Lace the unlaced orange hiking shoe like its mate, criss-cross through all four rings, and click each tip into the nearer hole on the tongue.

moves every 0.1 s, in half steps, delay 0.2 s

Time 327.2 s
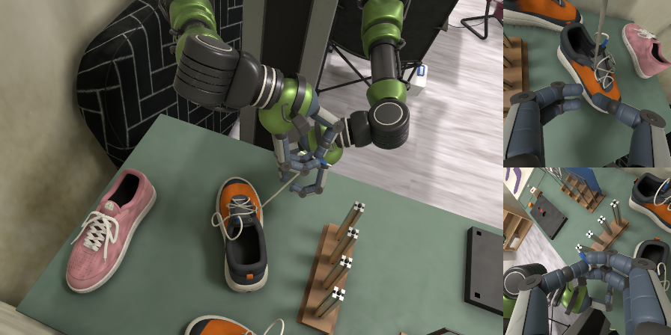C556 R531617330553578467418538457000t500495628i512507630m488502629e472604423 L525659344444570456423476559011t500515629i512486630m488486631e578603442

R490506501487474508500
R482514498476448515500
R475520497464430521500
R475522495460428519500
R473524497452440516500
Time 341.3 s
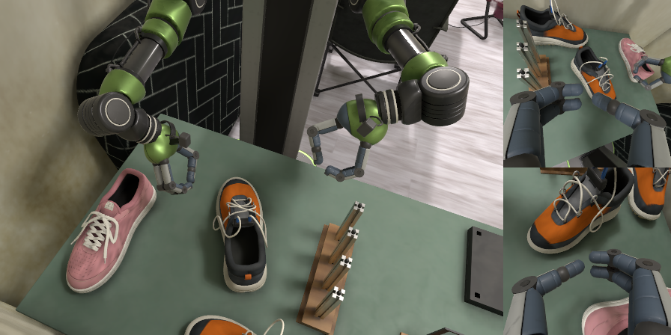C556 R473671349547579460457480412006t500488629i512511630m488511631e465606436 L538636340444570456423476559011t500515629i512486630m488486631e573603440

R526572497521484493500
R526558497
R524548497
R516532500
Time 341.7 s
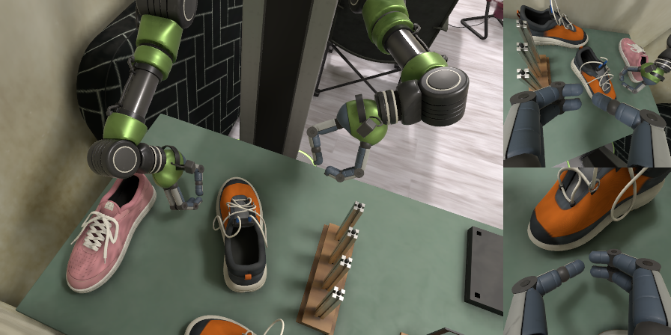C556 R477687350555581479467498406006t500488629i512511630m488511631e461603419 L537637340444570456423476559011t500515629i512486630m488486631e573603440

hold
R502504502
hold
hold
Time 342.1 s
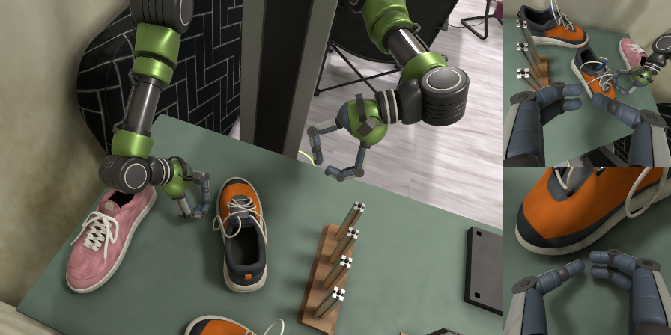C556 R480693349556581482468500405006t500488629i512511630m488511631e460601413 L538636340444570456423476559011t500515629i512486630m488486631e573603440

hold
R510498501
R520498501
R527498503
R529500502
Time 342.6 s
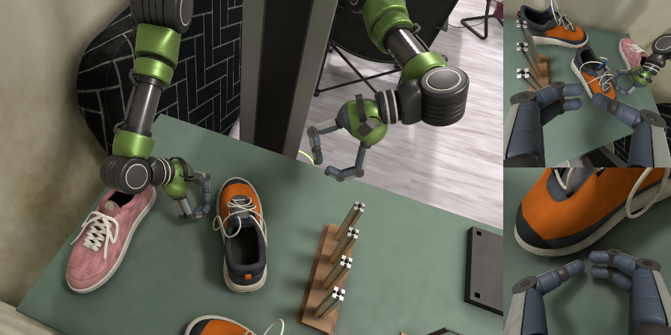C556 R481693349556581482468500405006t500488629i512511630m488511631e460601413 L538636340444570456423476559011t500515629i512486630m488486631e573603440

R529500502
R529498502
R529498502
R529498502
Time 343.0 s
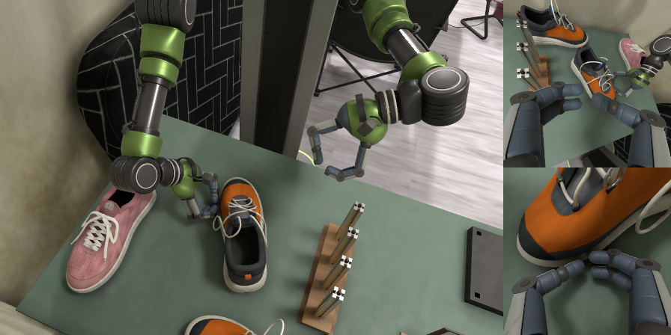C556 R486693349556581482468500405006t500488629i512511630m488511631e462601414 L538636340444570456423476559011t500515629i512486630m488486631e573603440

R529500502i500500501
R529500502
R520500501
hold
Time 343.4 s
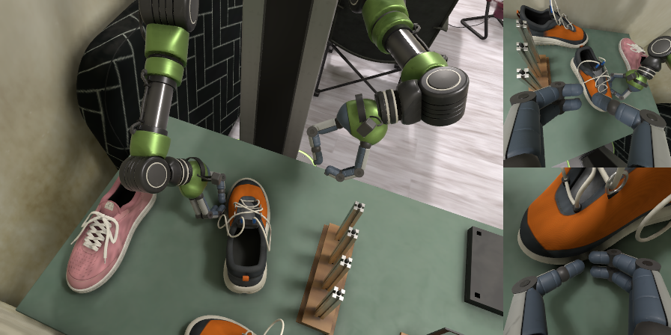C556 R490693349556581482468500405006t500488629i512511630m488511631e464601415 L538636340444570456423476559011t500515629i512486630m488486631e573603440

hold
R500498502
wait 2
R499498504t500499500i500501500m500501500
R487490512t500495500i500505500m500505500
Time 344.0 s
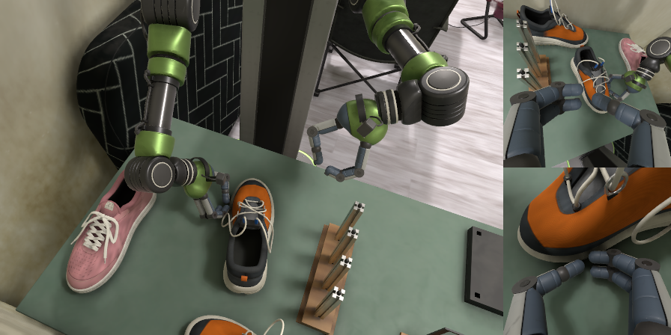C556 R492693349556581482468500405006t500488629i512511631m488511631e464601415 L538636340444570456423476559011t500515629i512486630m488486631e573603440

R477480523
R467466528500506500500
R466452531498514500500
R465430529494526499500
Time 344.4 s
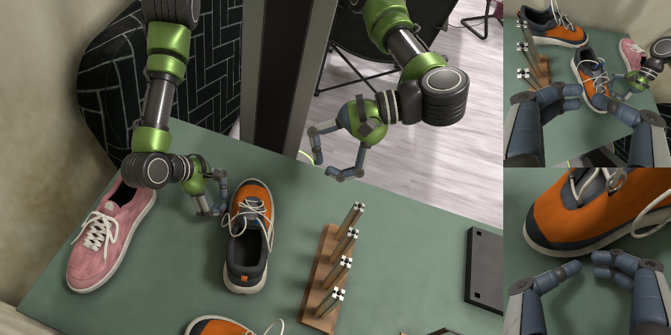C556 R490691351556581482468500405014t500484629i512515631m488515631e464602418 L538637340444570456423476559011t500515629i512486630m488486631e573603440

R467412524492536497500
R470400518489542495500
R471394510489544493500
R474392501487544492500
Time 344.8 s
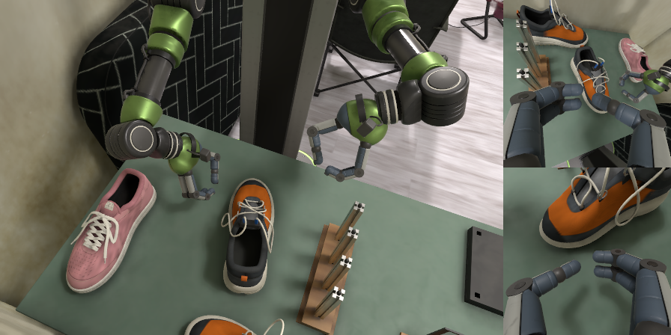C556 R484679355552580470454498411016t500483629i512516631m488516631e465605433 L538636340444570456423476559011t500515629i512486630m488486631e573603440

R475392495487544490500
R479392491484544488500
R481398490486542488500
R487426494489530489500
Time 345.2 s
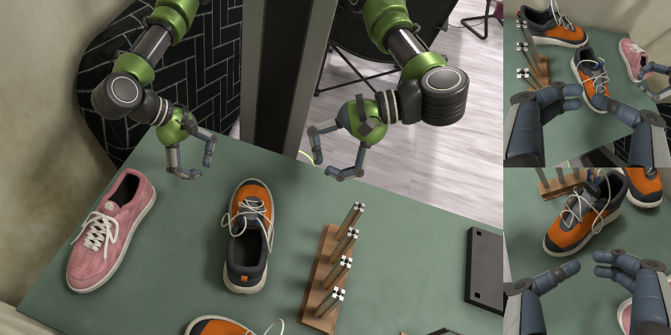C556 R479661355546575452433494426016t500483629i512516631m488516631e469606448 L538636340444570456423476559011t500515629i512486630m488486631e573603440

hold
hold
hold
hold
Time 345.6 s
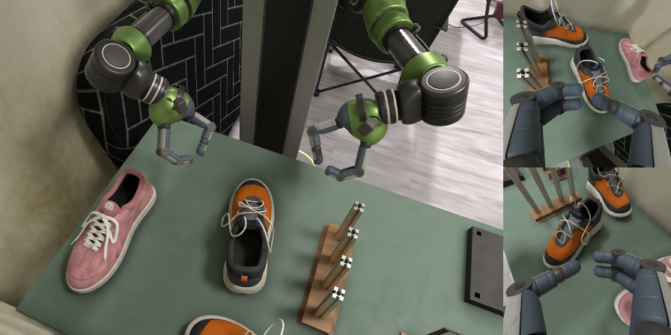C556 R477650354541570441421494439016t500483629i512516631m488516631e473605455 L538636340444570456423476559011t500515629i512486630m488486631e573603440

hold
hold
hold
hold
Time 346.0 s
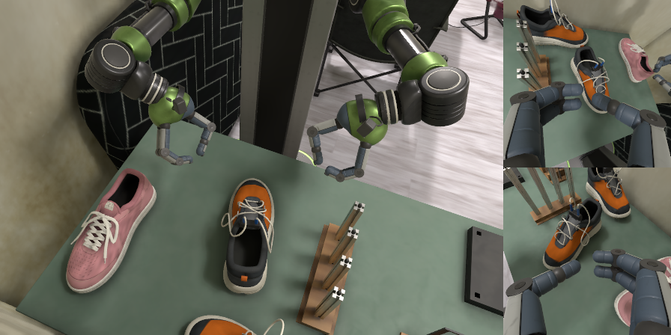C556 R477650353541569441421494439016t500483629i512516631m488516631e473605455 L538636340444570456423476559011t500515629i512486630m488486631e573603440

hold
hold
hold
hold
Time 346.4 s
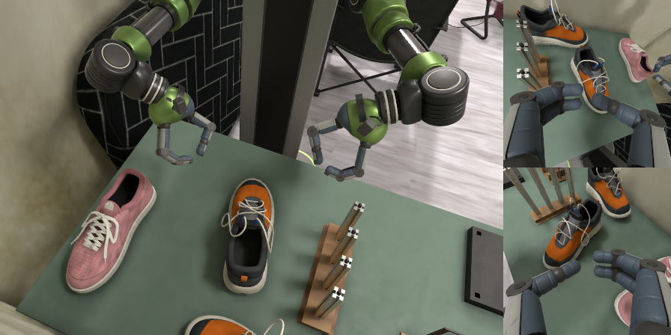C556 R477650354541569441421494439016t500483629i512516631m488516631e473605455 L538636340444570456423476559011t500515629i512486630m488486631e573603440

hold
hold
hold
hold
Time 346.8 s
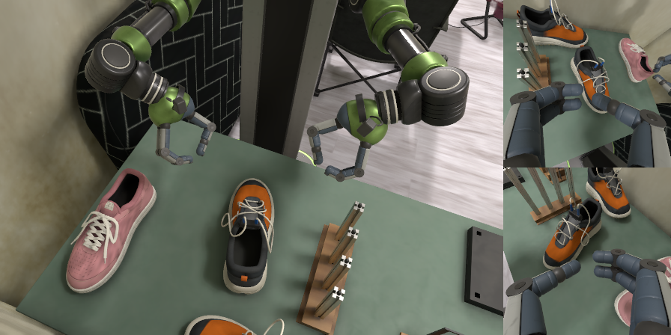C556 R477650354541569441421494439016t500483629i512516631m488516631e473605455 L538636340444570456423476559011t500515629i512486630m488486631e573603440

done
